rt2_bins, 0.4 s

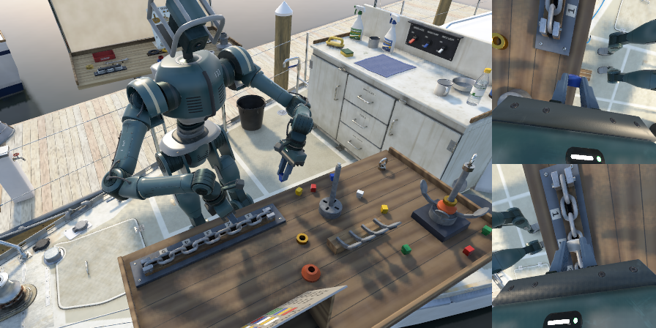R 500 -207 95, 9 35 -93, 97 -25 0, 23. L 491 47 119, -8 -31 -95, -96 26 0, 23. Base. Camera 1070 -621 913, -58 50 -64, 67 74 -3

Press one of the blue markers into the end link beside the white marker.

0 128 129 123 128 127 128 254 128 128 128 128 128 128 255 128 128 128
